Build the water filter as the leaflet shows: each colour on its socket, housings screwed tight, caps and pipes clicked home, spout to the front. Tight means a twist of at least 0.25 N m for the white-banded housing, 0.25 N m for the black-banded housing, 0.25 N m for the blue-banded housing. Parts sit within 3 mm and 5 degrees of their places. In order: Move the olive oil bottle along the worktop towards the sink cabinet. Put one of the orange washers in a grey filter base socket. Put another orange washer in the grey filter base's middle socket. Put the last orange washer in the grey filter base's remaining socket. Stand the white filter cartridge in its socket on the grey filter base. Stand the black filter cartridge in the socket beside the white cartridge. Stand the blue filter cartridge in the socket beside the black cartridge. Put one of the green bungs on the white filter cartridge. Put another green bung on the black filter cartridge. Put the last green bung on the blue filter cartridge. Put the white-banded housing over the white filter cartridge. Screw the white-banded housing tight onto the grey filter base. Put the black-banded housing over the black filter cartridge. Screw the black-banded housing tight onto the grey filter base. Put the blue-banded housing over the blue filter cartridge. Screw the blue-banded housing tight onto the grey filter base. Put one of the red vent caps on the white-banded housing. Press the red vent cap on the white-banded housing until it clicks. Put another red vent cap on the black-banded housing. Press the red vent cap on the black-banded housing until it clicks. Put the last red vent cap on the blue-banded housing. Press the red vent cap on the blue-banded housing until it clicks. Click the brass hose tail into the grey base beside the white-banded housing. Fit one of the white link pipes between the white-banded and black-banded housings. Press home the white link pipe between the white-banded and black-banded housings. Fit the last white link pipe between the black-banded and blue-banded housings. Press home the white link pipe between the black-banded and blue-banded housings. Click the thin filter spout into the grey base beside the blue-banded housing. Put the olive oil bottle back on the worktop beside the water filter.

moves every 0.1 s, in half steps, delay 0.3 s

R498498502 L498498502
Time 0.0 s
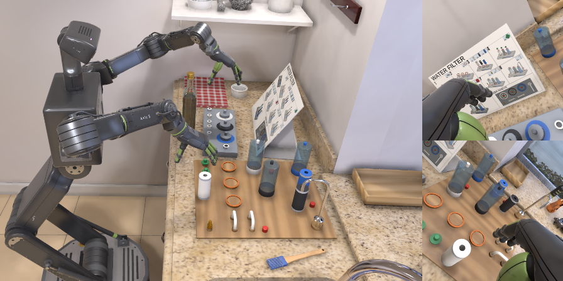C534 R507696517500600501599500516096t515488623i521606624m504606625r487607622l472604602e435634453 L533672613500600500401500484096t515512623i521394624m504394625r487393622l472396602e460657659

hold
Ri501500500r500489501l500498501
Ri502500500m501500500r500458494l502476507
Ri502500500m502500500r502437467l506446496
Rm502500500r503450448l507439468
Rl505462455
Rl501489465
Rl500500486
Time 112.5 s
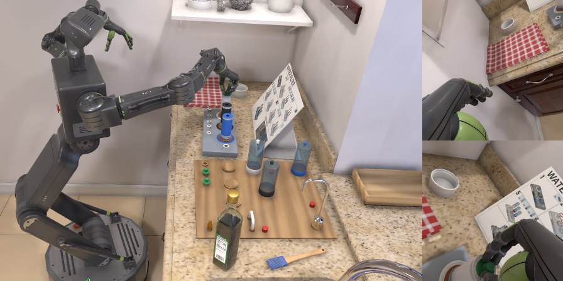C534 R541707664502600501585498553027t515524624i524565625m506566624r490542558l478541553e492666579 L409686719501600499408500462096t515512623i521394624m504394625r487393622l472396602e329687720

Ri500494501m500497500r500500502l500500502
R498496496r500500502
Rm500496500
Rt500501500r500499501l501500501
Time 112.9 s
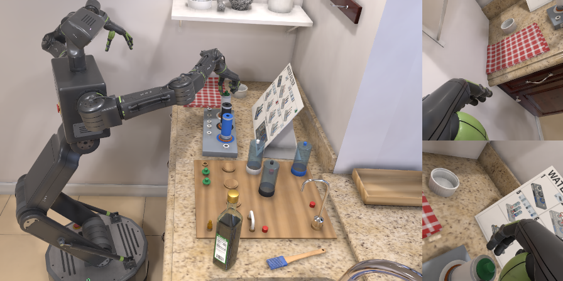C534 R541708664501600501585498553042t515519624i524575625m506577625r490541563l478540558e492666579 L409686719500600499408500462096t515512623i521394624m504394625r487393622l472396602e329687720

Rr500499501
Rr500499501
R498494498r500500501
R498474496
R497456492500504500500
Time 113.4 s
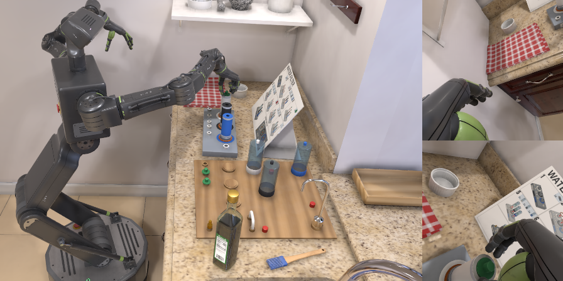C534 R541707664501600501585498552036t515521625i524572625m506572625r490540566l479539559e492666578 L409686719501600499408500462096t515512623i521394624m504394625r487393622l472396602e329687720

R489452481500508500500
R478460465500514500500
R466470436500520500500
R454486411500526500500e508470413
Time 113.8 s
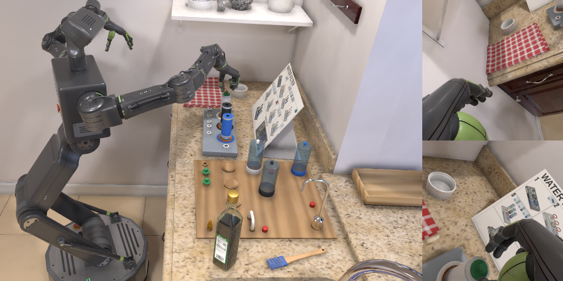C534 R540700662501600501587498550036t515521625i524572625m506572625r490540566l479540559e491663578 L409686719501600499408500462096t515512623i521394624m504394625r487393622l472396602e329687720

R450500391500530500500
R450514383500532502500
R454524381500532502500
R460532382500532502500e494502408
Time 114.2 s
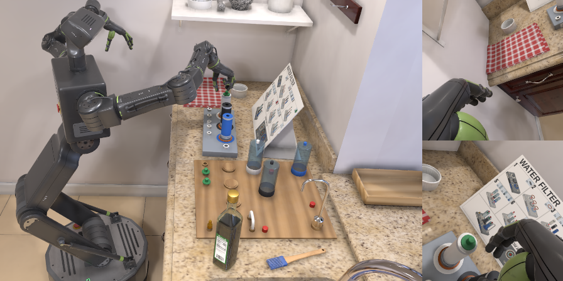C534 R531697645502600501594498533036t515521625i524572625m506572625r490540566l479540559e493657560 L409686719501600499408500462096t515512623i521394624m504394625r487393622l472396602e329687720

R466538382498532502500e490508412
R470540382498532504500e486514415
R476542381498532504500e482520415
R480544381500532502500e478528417
